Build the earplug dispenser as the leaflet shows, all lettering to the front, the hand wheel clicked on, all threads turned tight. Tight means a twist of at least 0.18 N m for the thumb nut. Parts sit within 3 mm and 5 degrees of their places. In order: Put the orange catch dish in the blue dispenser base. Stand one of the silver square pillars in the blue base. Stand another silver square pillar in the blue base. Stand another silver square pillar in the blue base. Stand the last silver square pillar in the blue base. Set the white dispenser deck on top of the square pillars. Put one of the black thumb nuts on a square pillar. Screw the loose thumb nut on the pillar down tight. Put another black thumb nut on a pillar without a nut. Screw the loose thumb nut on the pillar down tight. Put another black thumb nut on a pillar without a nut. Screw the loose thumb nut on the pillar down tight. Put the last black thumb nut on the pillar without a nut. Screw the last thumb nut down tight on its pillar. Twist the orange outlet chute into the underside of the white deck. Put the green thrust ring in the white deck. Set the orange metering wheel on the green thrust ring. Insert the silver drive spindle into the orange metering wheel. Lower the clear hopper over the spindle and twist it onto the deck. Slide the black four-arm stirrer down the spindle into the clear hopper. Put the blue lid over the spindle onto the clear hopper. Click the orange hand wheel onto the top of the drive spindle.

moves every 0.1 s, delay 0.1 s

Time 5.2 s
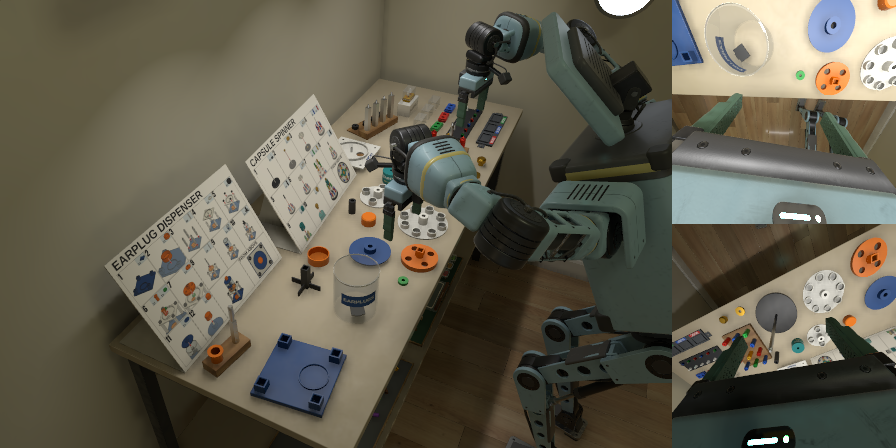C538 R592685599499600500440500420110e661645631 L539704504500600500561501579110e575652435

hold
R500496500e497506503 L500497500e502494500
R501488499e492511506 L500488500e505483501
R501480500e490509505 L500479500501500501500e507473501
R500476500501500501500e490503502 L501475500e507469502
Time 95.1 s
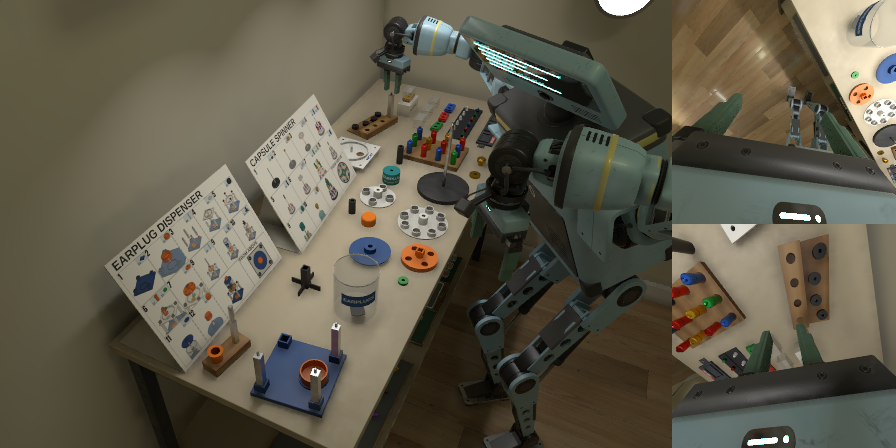C538 R549721718500600500425500566034e615673681 L572675446500600500476500597110e643618415

R503500521501501500500
R501500510
hold
hold
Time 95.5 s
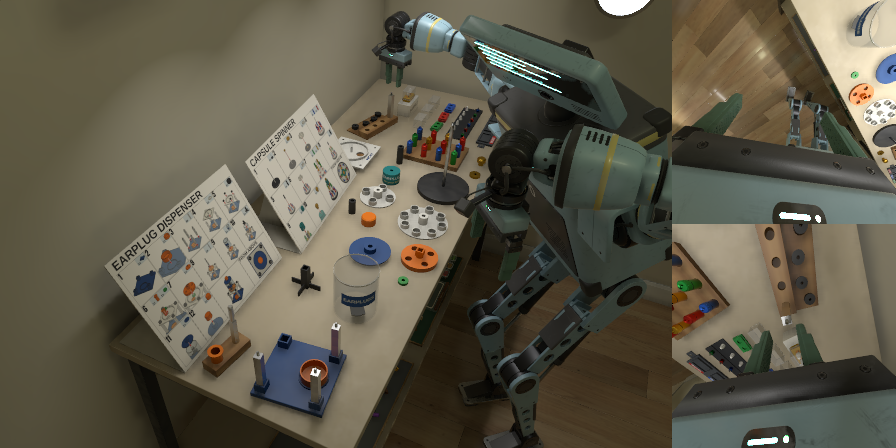C538 R550721726500600500426500567034e612673681 L572675446500600500476500597110e643618415

hold
R498507501
R497515501
R497520501500499500500
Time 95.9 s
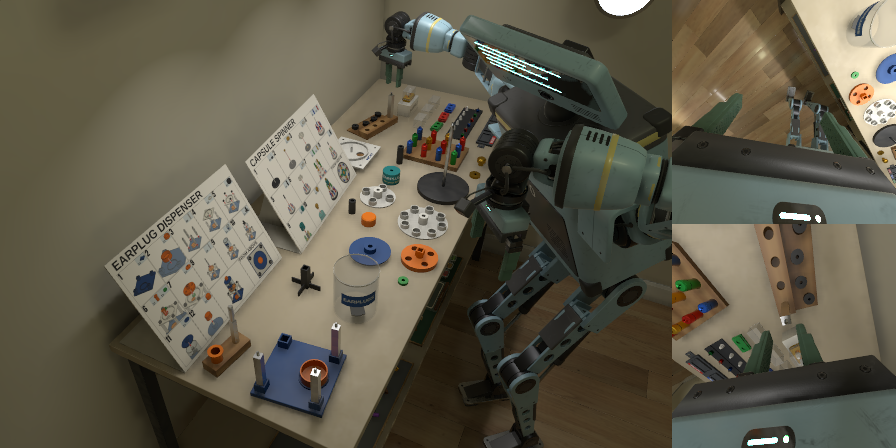C538 R550723727500600500426500567034e611673681 L572675446500600500476500597110e643618415

R498522500
R498522500
R499521500
R500518500
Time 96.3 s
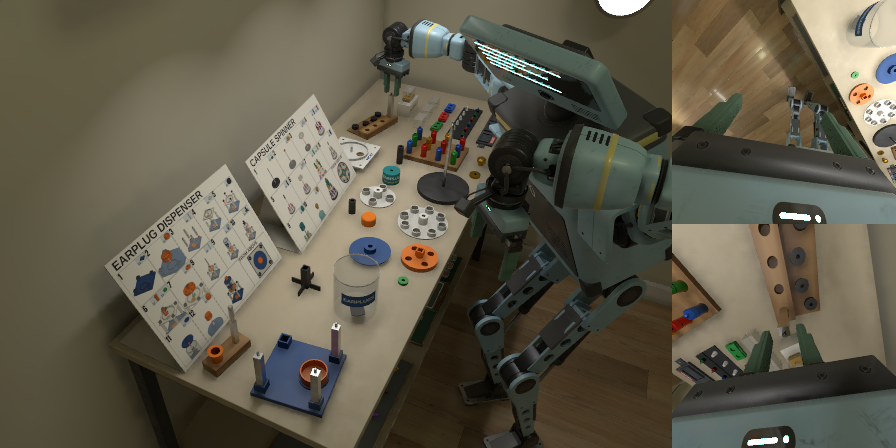C538 R549732727500600500426500567034e610674681 L572675446500600500476500597110e643618415

R501513500
R500507500
R500502500
hold
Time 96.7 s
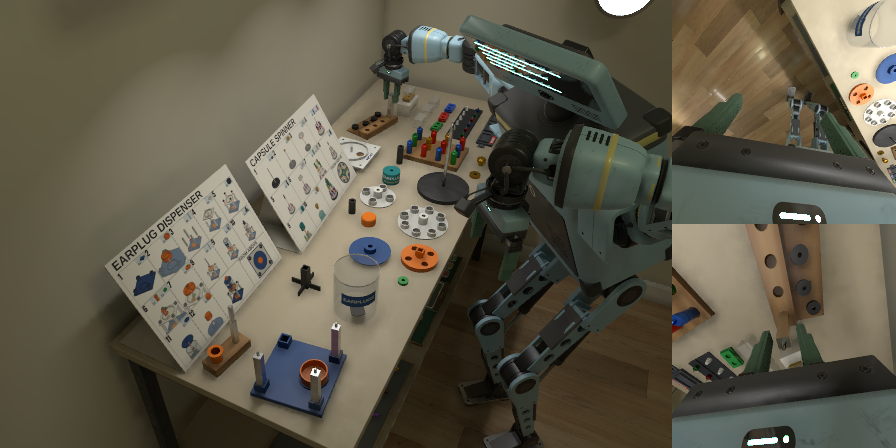C538 R549737727500600500426500567034e610674681 L572675446500600500476500597110e643618415

R500500500500500500473
R500500500
hold
hold
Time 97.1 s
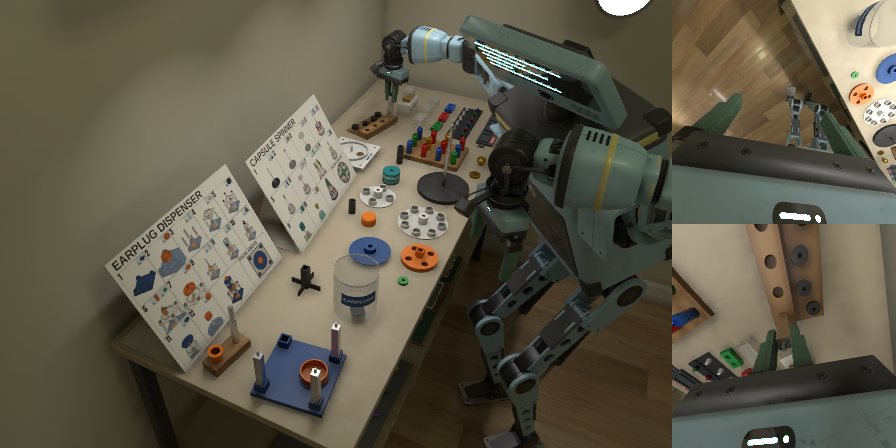C538 R549737727500600500425500567015e610674681 L572675446500600500476500597110e643618415

hold
hold
R500489500
R499476499
R499463495e503499501
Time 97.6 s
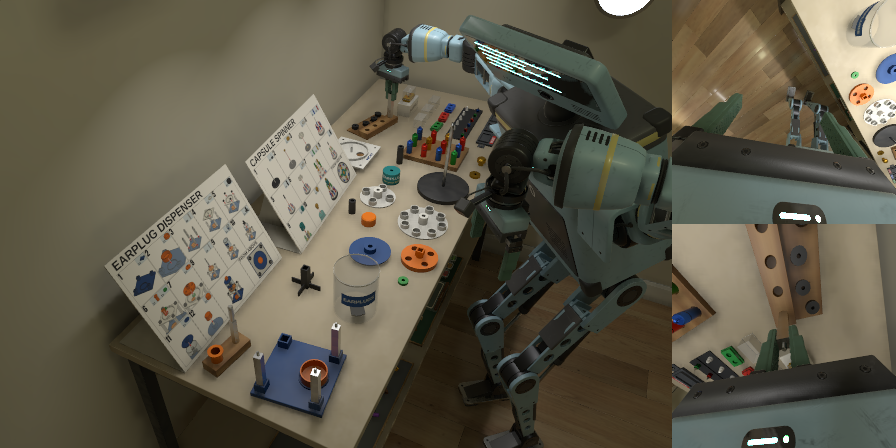C538 R549732727500600500426500567015e611673681 L572675446500600500476500597110e643618415

R497454490e503499500
R494453480500499500500e502498501
R492460470499498499500
R490476459499497500500
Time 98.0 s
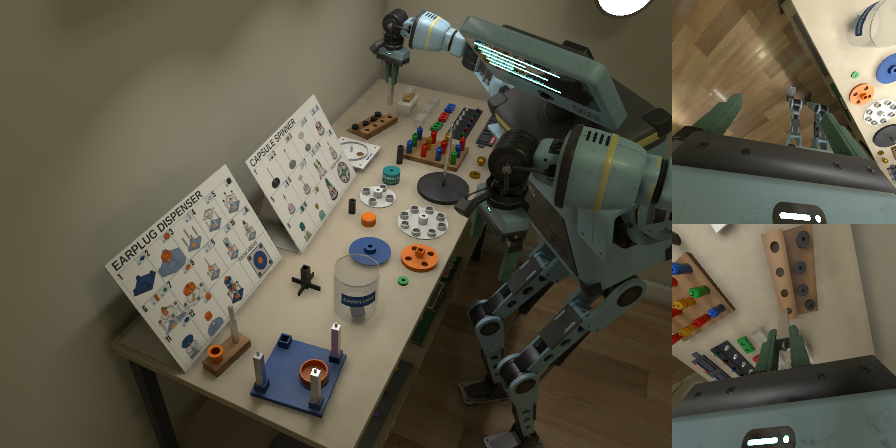C538 R547713719500600500425500566015e613673681 L572675446500600500476500597110e643618415

R488492451500497500500
R487499447500497500500
R486500446499497500500
R486500447499497500500e496502500
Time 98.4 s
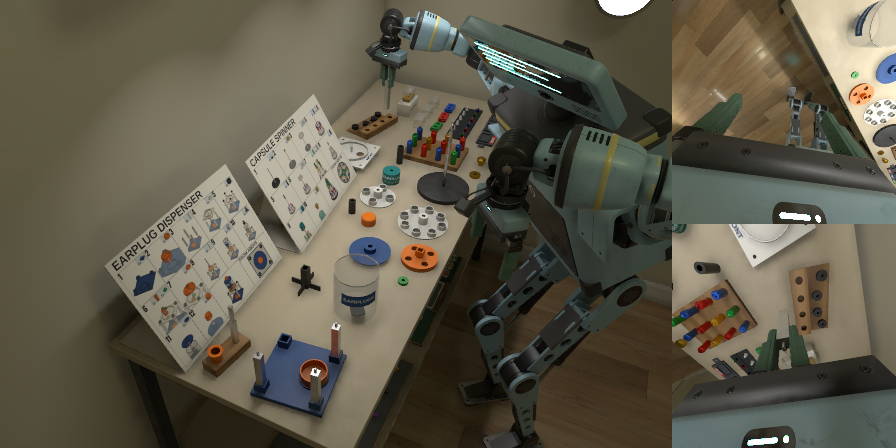C538 R542711700500600501422499563015e616672681 L572675446500600500476500597110e643618415

R486500447499497499500e490505500
R486500446499497500500
R486500446499497500500
R487501447499497499500
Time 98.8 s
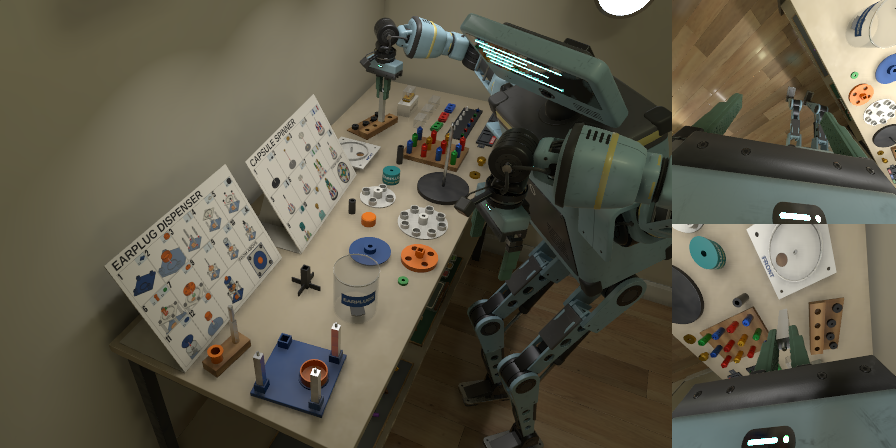C538 R536711674500600500419500559015e611673681 L572675446500600500476500597110e643617415

R486500447499497500500
R486500447500497500500
R486500447500497500500
R486500447499497500500
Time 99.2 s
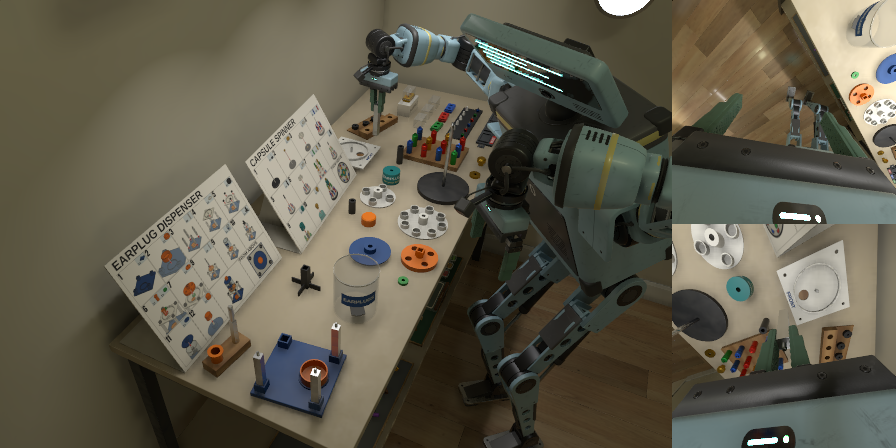C538 R531711654500600500417500555015e604672679 L572675446500600500476500597110e643617415

R487500448499497500500
R487500448500497500500
R487500448500497500500
R486500448500497500500
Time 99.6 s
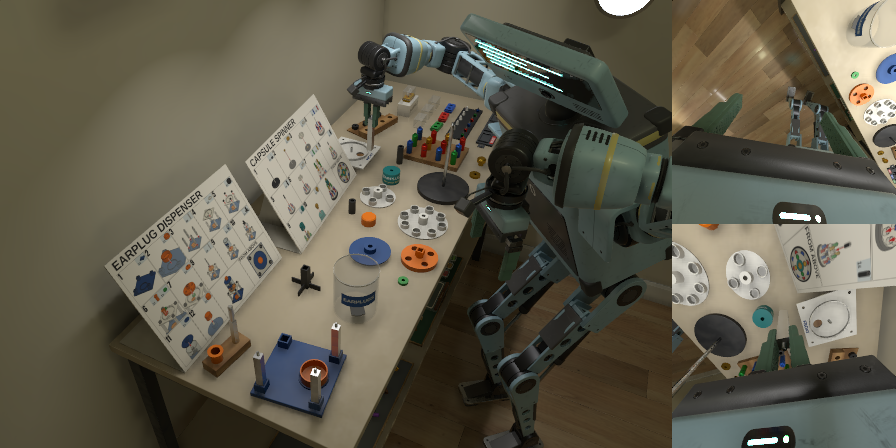C538 R525711628500600500414500551015e585673673 L572675446500600500476500597110e643617415

R486500448500497500500
R486499447500497500500
R487499447499497500500e462498473
R487500448499497501500
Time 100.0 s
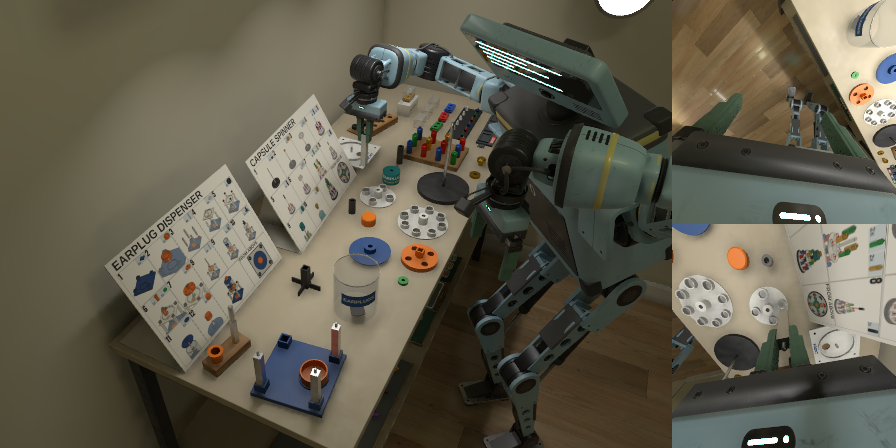C538 R520711608501600500412500548015e572674665 L572675446500600500476500597110e643617415

R487500448500497501500
R486499448500497500500
R486500448500497500500
R487500448500497500500
